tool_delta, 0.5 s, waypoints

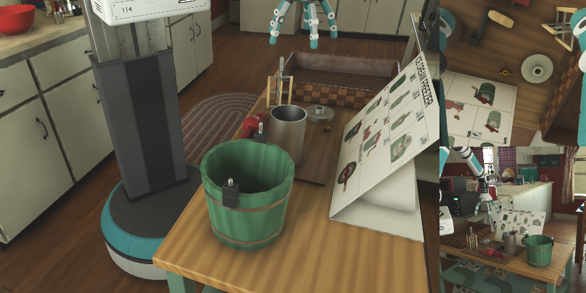R 210 266 913, 0 100 0, 87 0 49, 158, tips 0 -90 147, 85 -28 147, 53 73 147, -53 73 147, -85 -28 147. Camera 572, -2 57 82, 100 4 0

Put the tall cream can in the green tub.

R475474503500500506487t500511500i490503500m494491500r506491500l510503500
